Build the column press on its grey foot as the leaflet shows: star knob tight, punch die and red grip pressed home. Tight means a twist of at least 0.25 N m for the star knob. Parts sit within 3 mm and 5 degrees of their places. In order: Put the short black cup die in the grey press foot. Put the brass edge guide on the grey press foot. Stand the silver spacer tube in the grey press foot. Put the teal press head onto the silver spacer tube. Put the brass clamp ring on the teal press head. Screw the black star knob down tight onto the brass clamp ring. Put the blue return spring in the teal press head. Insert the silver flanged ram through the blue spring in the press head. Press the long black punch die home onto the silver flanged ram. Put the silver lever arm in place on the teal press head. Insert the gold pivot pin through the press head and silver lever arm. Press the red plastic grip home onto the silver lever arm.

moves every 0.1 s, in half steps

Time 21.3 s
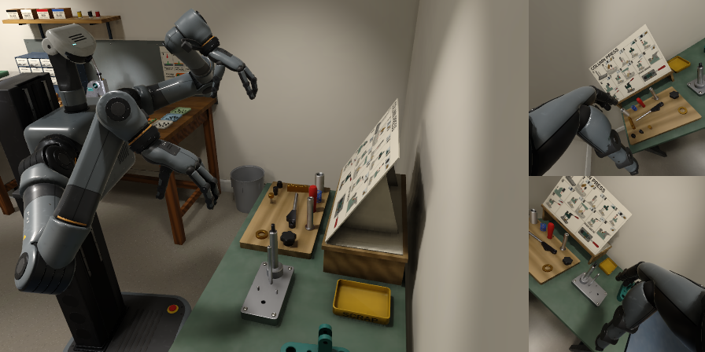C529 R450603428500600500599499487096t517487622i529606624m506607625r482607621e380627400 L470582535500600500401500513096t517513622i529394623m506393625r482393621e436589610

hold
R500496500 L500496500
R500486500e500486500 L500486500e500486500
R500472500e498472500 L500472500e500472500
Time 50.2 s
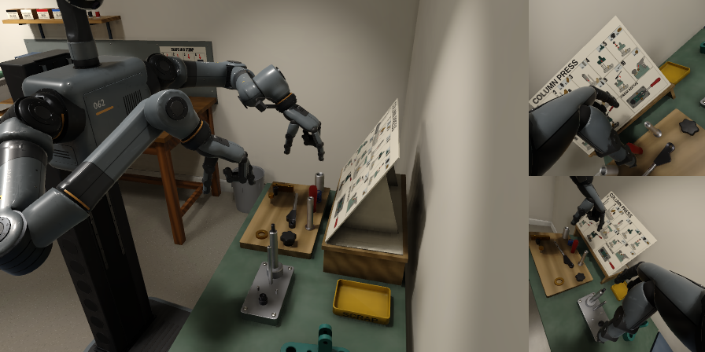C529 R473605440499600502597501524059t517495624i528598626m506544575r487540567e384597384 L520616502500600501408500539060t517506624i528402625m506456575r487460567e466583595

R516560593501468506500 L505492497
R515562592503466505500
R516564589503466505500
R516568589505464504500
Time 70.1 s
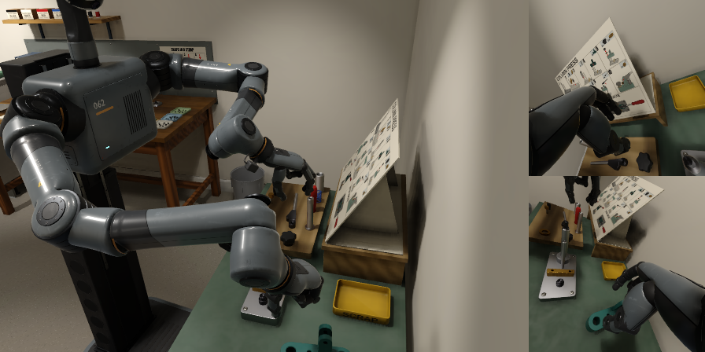C529 R502638383491599509581502559032t517513623i527580625m506544575r487540567e406592391 L511627466512599507404513477045t517484624i526422625m506423624r487460567e484575547

L542518607488476502500e492500600
L540516608488476502500e486492596
L540516608488476504500e480492593
L539516606489476506500e474494587
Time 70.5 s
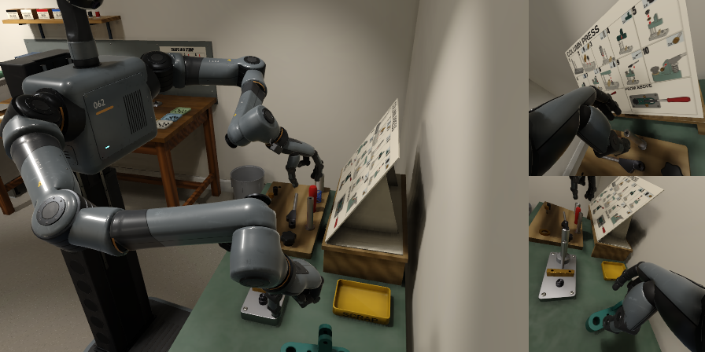C529 R502638383491599509581502559032t517513623i527580625m506544575r487540567e406592391 L520631490509600499409508459046t517484624i526422625m506422624r487460567e481574569

L539516606491474505500e473490576
L536518605494474506500e470486571
L536520605497476506500e470486562
L534524605498476505500e471488552
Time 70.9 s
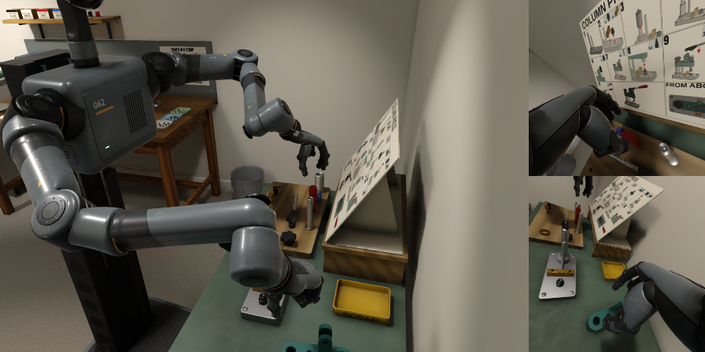C529 R502638383491599509581502559032t517513623i527580625m506544575r487540567e406592391 L528635512506600495418502443046t517484624i526422625m506422624r487460567e475572584

L533528603501476506500e474486544
L530534602503476505500
L528540594505478504500
L525544584505480504500
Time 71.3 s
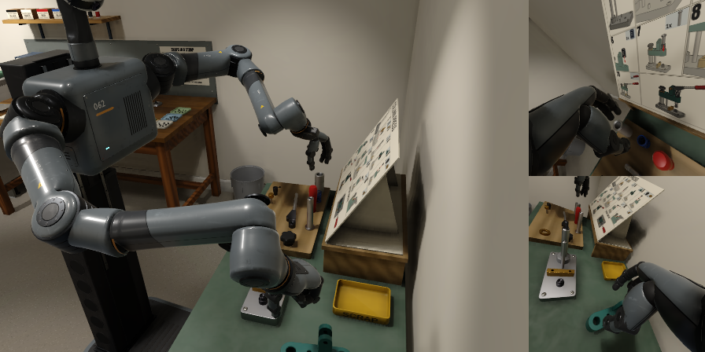C529 R502638383491599509581502559032t517513623i527580625m506544575r487540567e405593391 L534642534502600497429500429046t517484624i526422625m506422624r487460567e470570592

L520544566503482505500
L513540550502486504500
L508528527503492501500
L502518512
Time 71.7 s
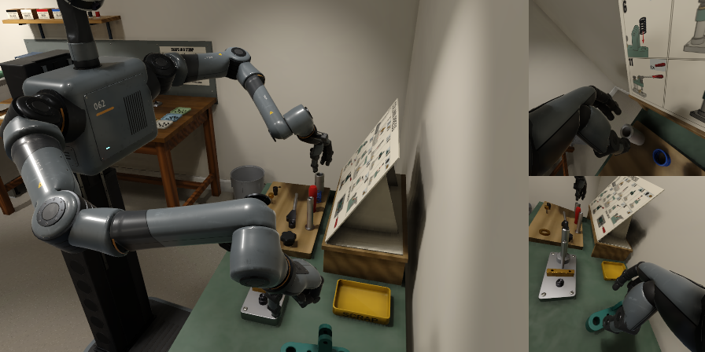C529 R502638383491599509581502559032t517513623i527580625m506544575r487540567e405593391 L537650545500600499437499422046t517484624i526422625m506422624r487460567e469572594

L500508504500498500500
hold
L500500500
hold
hold
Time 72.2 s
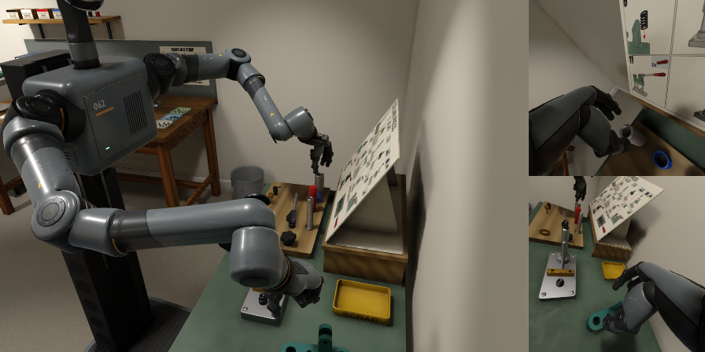C529 R502638383491599509581502559032t517513623i527580625m506544575r487540567e405593391 L538652546500600499438499422046t517484624i526422625m506422624r487460567e469573594

L500504500
L499510498502500499500
L499518498
L500524500
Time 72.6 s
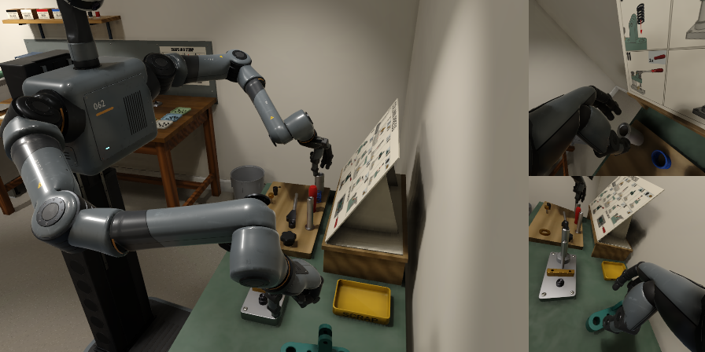C529 R502638383491599509581502559032t517513623i527580625m506544575r487540567e405593391 L537654546500600500438500422046t517484624i526422625m506422624r487460567e469574593

L500526500500502500500
L499526498t500497500i500502500m500502500
L500520500t500494500i500505500m500505500
L500512500
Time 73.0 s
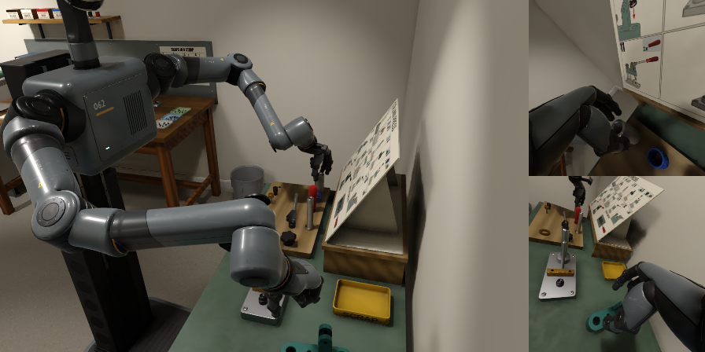C529 R502638383491599509581502559032t517513623i527580625m506544575r487540567e405593391 L538659546500600500437500422042t517482624i526424625m506424624r487460567e470577592

Lt500495500i500505500m500505500
Lt500496500i500504500m500505500
Lt500496500i500504500m500505500
Lt500495500i500504500m500505500
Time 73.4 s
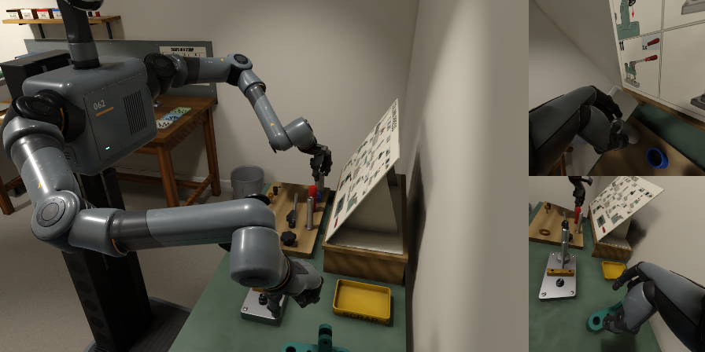C529 R502638383491599509581502559032t517513623i527580625m506544575r487540567e405593391 L538660546500600500437500422029t517477624i526430625m506431624r487460567e470577592

Lt500495500i500504500m500505500
Lt500500499i500504500m500499500
Li500505500m500499500
Lt500495499i500501500m500502499
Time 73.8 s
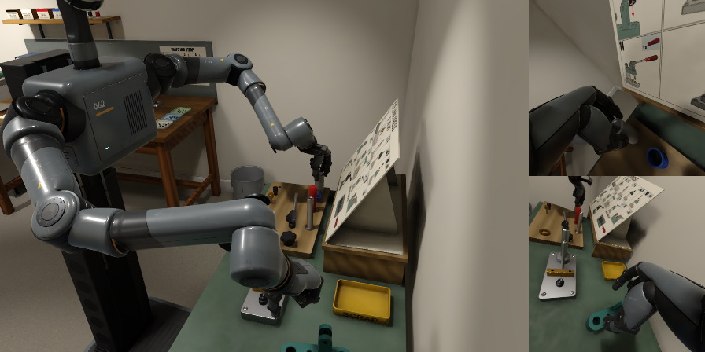C529 R502638383491599509581502559032t517513623i527580625m506544575r487540567e405593391 L538660546500600500437500422028t517477623i525434625m506431625r487460567e470577592

Lt501487498i500503499m500507498r500500498
L500494500r500500497e502490499
L500486500t501487497i500505498r500500497
L498468496502502499500t501486497i500506499m500508498r500500497
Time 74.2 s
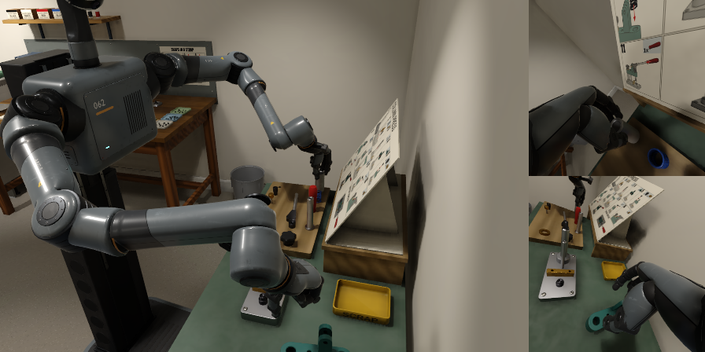C529 R502638383491599509581502559032t517513623i527580625m506544575r487540567e406592391 L538658546500600500437500422025t517474624i525433624m506432625r487460564e470576592

L495452491504506498500t501485496i499507498m500508497r500500497
L491436480510512497500t501484496m500509497r500500497
L482428467513518495500t502482495i499508497m500510496r500500497
L476424447519524492500t502480494i499509497m500511496r500500497
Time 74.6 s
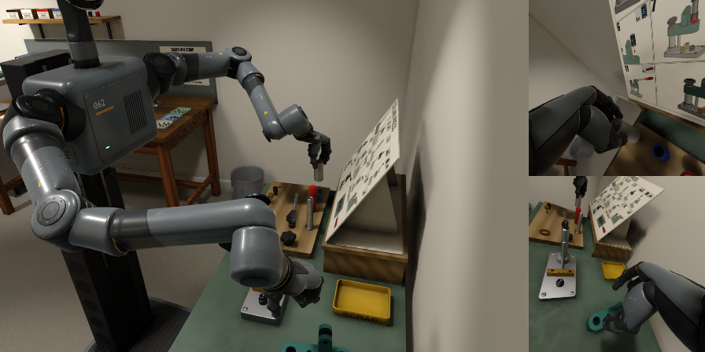C529 R502638383491599509581502559032t517513623i527580625m506544575r487540567e406592391 L535644540504600507429508430024t517474623i525434624m506433624r487460560e470571593

L472426436521528493500t502479494
L468430424521530493500r500499498e522484470
L465434419520532494500
L464442413517534498500
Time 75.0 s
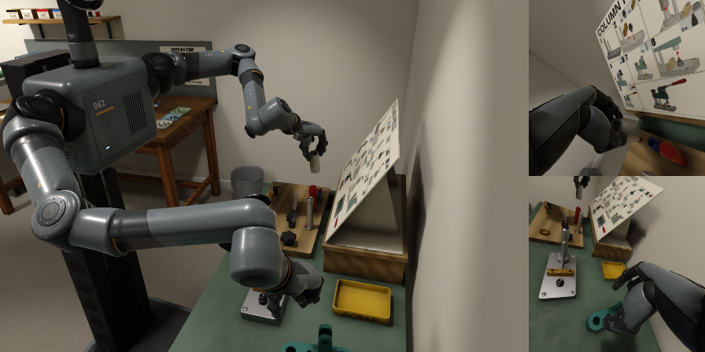C529 R502638383491599509581502559032t517513623i527580625m506544575r487540567e406592391 L528629524512597520416521451024t516474623i525434624m506433624r487459558e474569587

L465446410513534502500r500499499
L465452405507534505500
L466458403502534508500e523490454
L466464398499534512500e523488449
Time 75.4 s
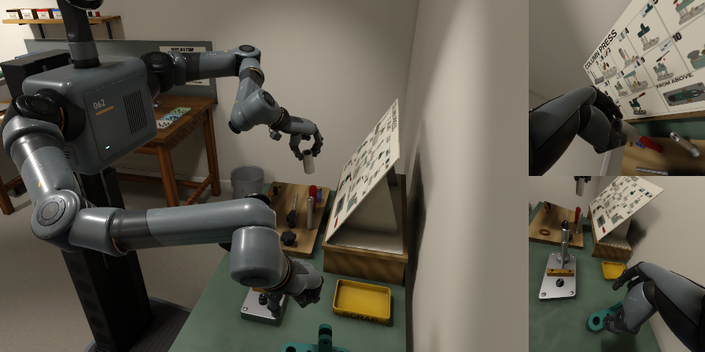C529 R502638383491599509581502559032t517513623i527580625m506544575r487540567e405592391 L521619503514597521405519475024t516474623i525434624m506433624r487458557e479568577

Re499498498 L464466399496534514500e519490451
L462470400494534514500e516498453
L462474400492534515500e516494450
L459480399491534514500e514496447
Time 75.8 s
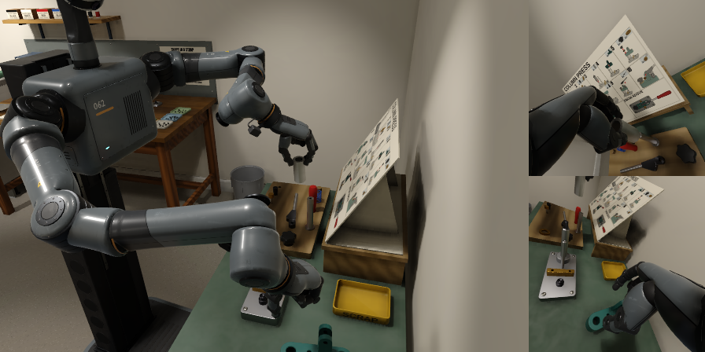C529 R502638383491599509581502559032t517513623i527580625m506544575r487540567e405592391 L513614481508599515400508499024t516474623i525434624m506433624r487458557e483566566

L458480400489532513500e513500445
L453484400488530511500e511502444
L452490403489530508500
L453496405488532507500
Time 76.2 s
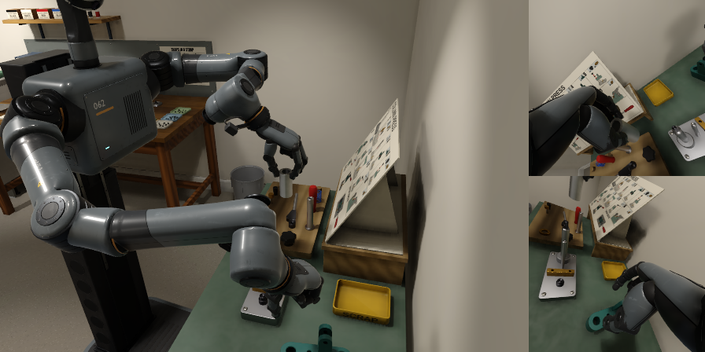C529 R502638383491599509581502559032t517513623i527580625m506544575r487540567e405592391 L503611459503600506402501522024t516474623i525434624m506433624r487458557e485566554

L456508410489530506500
L464522429491526505500
L474530448493520504500
L486528474494512501500e499512489
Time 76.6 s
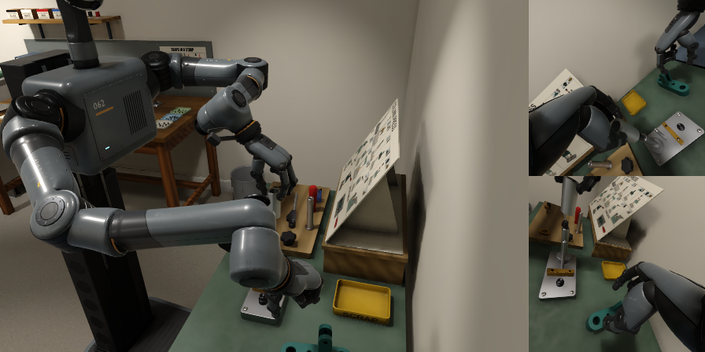C529 R502638382491599509581502559032t517513623i527580625m506544575r487540567e405592391 L496616445500600501408500539024t516474623i525434624m506433624r487458557e485570545

L494520489497506499500
L500510500
Lt504479494r500499500
L500500500498500501500
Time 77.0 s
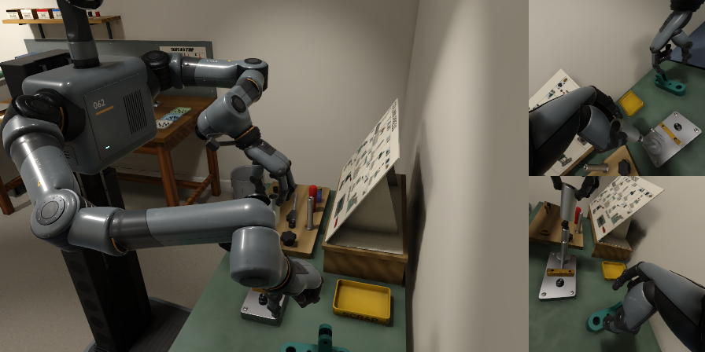C529 R502638383491599509581502559032t517513623i527580625m506544575r487540567e405592391 L495618444500600500409500540024t517474624i525434624m506433624r486457557e485571544

hold
hold
hold
L498502501501500497500
L497508499503500496500
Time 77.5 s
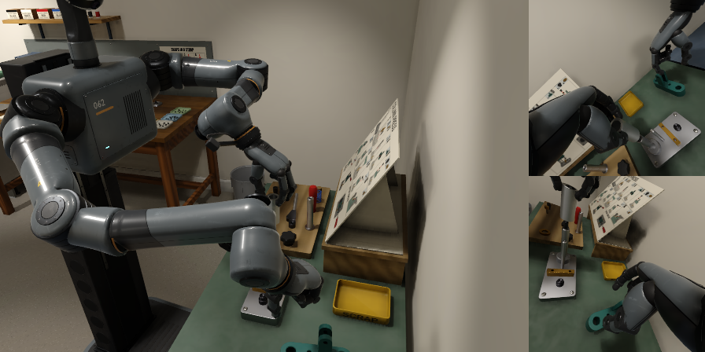C529 R502638383491599509581502559032t517513623i527580625m506544575r487540567e405592391 L495618444500600500409501541024t518474624i525434624m506433624r486457557e485571545

L497514499503500496500
L497522499503500496500t501480494i499509498m500511496
L497528499
L497528499501500497500
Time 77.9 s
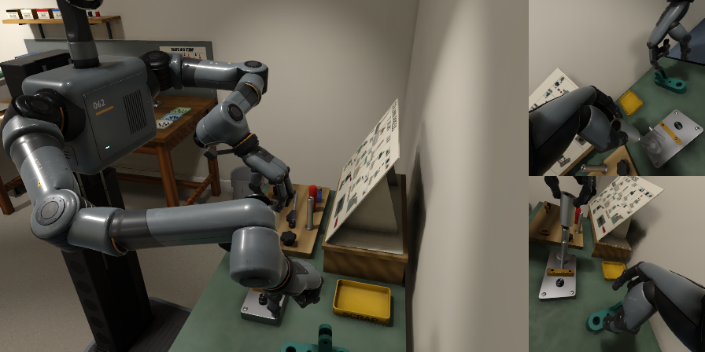C529 R502638383491599509581502559032t517513623i527580625m506544575r487540567e405592391 L495622444503600501409502541024t517474624i525434624m506433624r486457557e484573543

L497524499
L498518501
L500512500
L500506500
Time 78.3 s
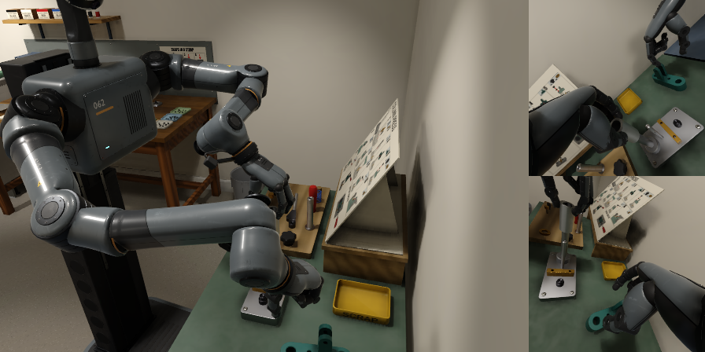C529 R502638383491599509581502559032t517513623i527580625m506544575r487540567e405592391 L495627444504600502409503541024t517474624i525434624m506433624r486457557e484576543

hold
hold
L498510501
L498524501
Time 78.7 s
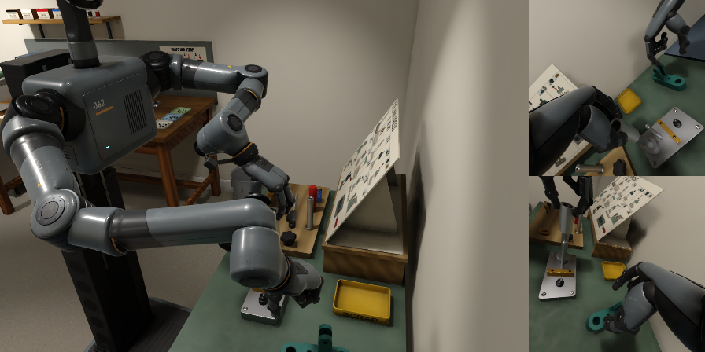C529 R502638383491599509581502559032t517513623i527580625m506544575r487540567e405592391 L495628444504600502409503541024t517474624i525434624m506433624r486457557e484576543

L500544500
L500562500503502501500e495522496
L500574500e495526498
L500578500e493532495
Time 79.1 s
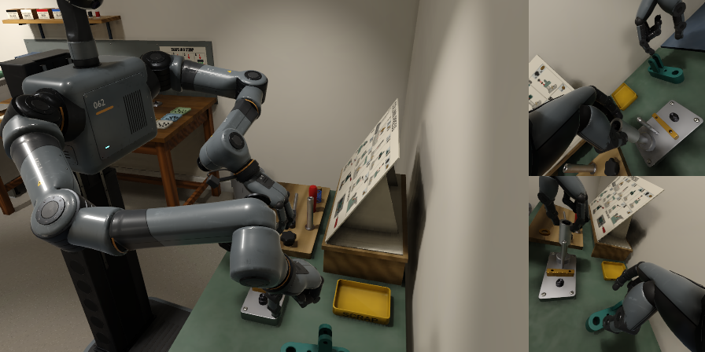C529 R502638383491599509581502559032t517513623i527580625m506544575r487540567e405592391 L495638444503600503409502542023t517474623i525434624m506433624r486457557e483581542

L498568501e492532498
L498554501e494524497
L498534501
L498518501
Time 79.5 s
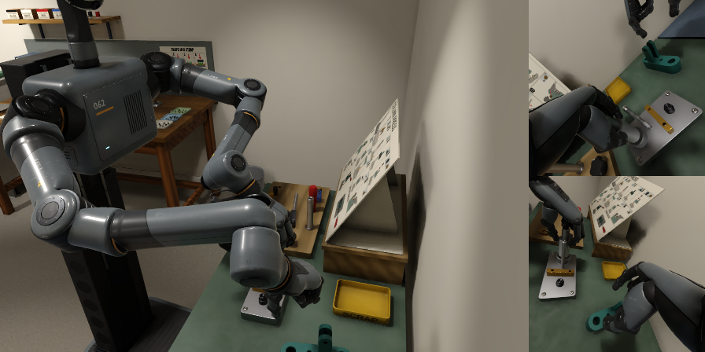C529 R502638383491599509581502559032t517513623i527580625m506544575r487540567e405592391 L494652444503600503409501542024t517474623i525434624m506433625r486457557e482586541

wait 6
L497498499
hold
hold
L497500499t501490498i500504499m500506498
L497502499t501500500i500501500m500501500
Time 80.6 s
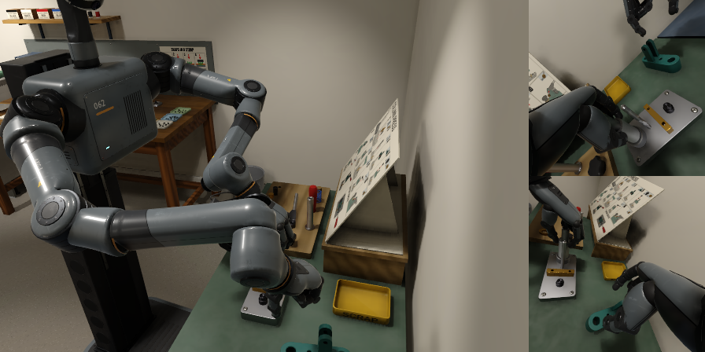C529 R502638383491599509581502559032t517513623i527580625m506544575r487540567e405592391 L494653444503600503409502542024t517474624i525434624m506432625r486457557e481587541

Lt500501500i500499500m500499500
Lt500501500i500498500m500499500
Lt500502500i500498500m500498500
Lt500503500i500497500m500498500
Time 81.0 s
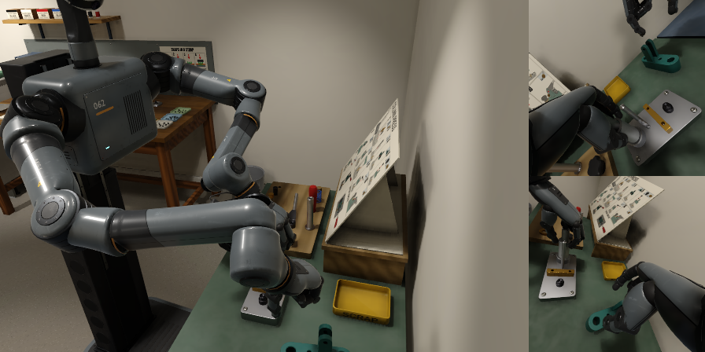C529 R502638383491599509581502559032t517513623i527580625m506544575r487540567e405592391 L494654444503600503409501542028t517476624i525432625m506430625r486457557e481587541

Lt500508500i501492500m500492499r500501504
L501500502t500508500i501492500m500490499r500501505
Li501494500m500493499r500501505
Li500497500m500498500r500501505
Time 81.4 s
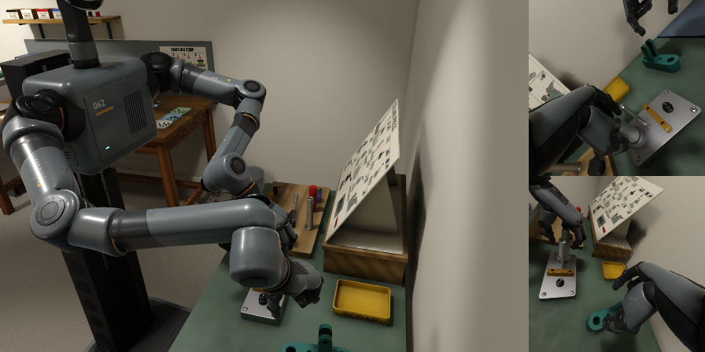C529 R502638383491599509581502559032t517513623i527580625m506544575r487540567e405592391 L494654444503600503409501542045t517484624i526423625m506420624r487458562e481587541

Lm500501500r500501504
Lr500501504
hold
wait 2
L502500499
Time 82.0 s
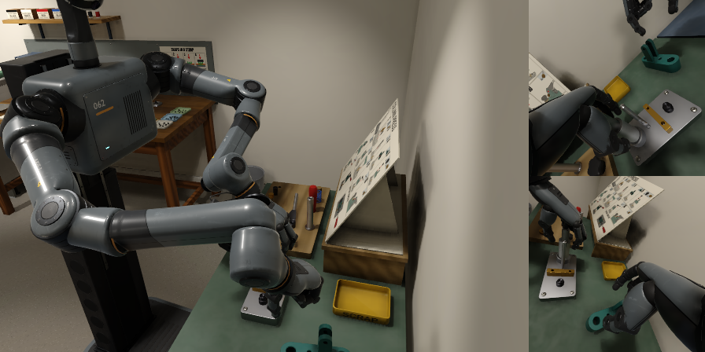C529 R502638383491599509581502559032t517513623i527580625m506544575r487540567e405592391 L494654444503600503409501542046t516484624i526422625m506421624r487460567e481587541

hold
L500500500
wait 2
Rt500499500i500502500
Rt500494501i501508501m500501511
Rt500485501i501515501m500511531
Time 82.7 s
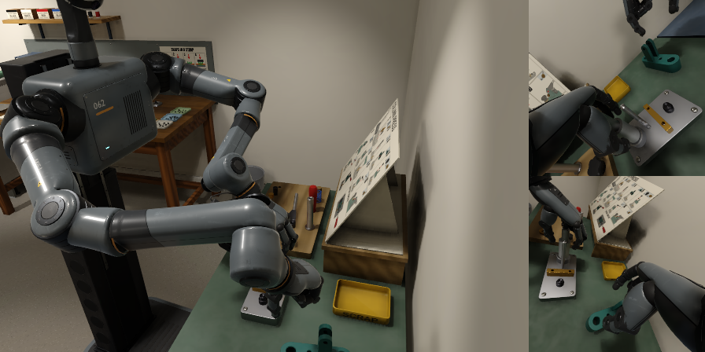C529 R502638383491599509581502559035t517511624i527583626m506543578r487540567e405592391 L494654444503600503409501542046t516484624i526422625m506421624r487460567e481587541

Rt500480499i502522498m500539545
Rt500481497i501515498m500560536
Ri501510498m500545518
Ri500504499m500525502
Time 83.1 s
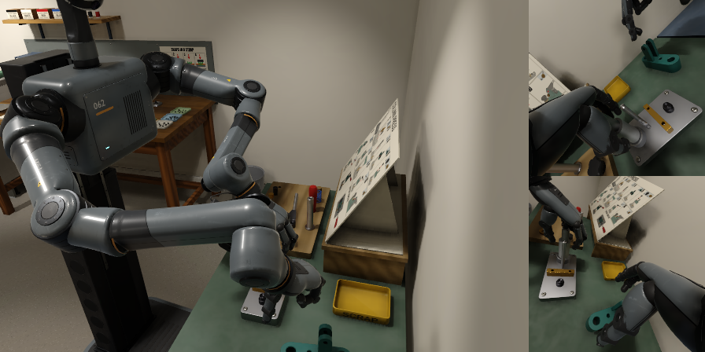C529 R502638383491599509581502559088t517491623i529603624m506589625r487540567e405592391 L494654444503600503409501542046t516484624i526422625m506421624r487460567e481587541

Rm500511499
Ri500501500
Rt500510502i499493501m500496500 L500498500
R500498500503506501500t500516502i499489501m500488500 L500494500
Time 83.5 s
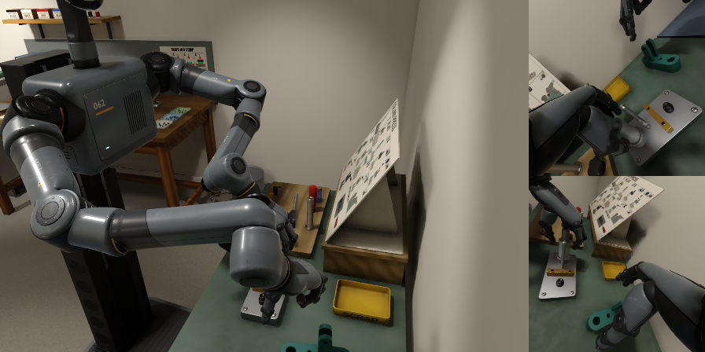C529 R502638383491599509581502559096t517488622i529606624m506606625r487540567e405592391 L494654444503600503409501542046t516484624i526422625m506421624r487460567e481587541

R501496497504512503500t500518501i499489500m500488500 L501486502
R500494496506520506500t500513500i499492499m500488500 L501474506
R499492494507526508500i499492499m500488500 L508464514500502500500t500501500i500499500
R498490492508532511500t500506500i499489500m500489500 L519460531501504502500
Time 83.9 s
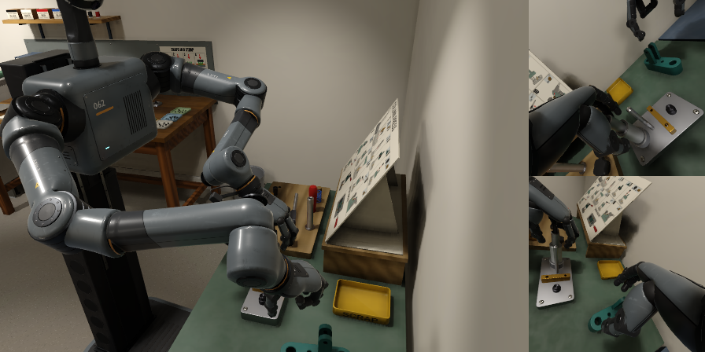C529 R502637382489598514588503547065t517508623i528590625m506588625r487540567e404592390 L495649445503600503409502542046t516485624i526422625m506421624r487460567e482585543

R498486492511534512500t500510500i500498500m500499500r500500499 L531460549501508502500i500499500e509466559
R499486494511536512500t501519498i500495500m500497499r500500497 L542464569500512504500e505460581
R499486494510536510500t500501500m500497500r500500499 L548470581501518506500e498456594
R499486494508536511500t500505500i499493500m500493500r500500499 L550476584503526505500
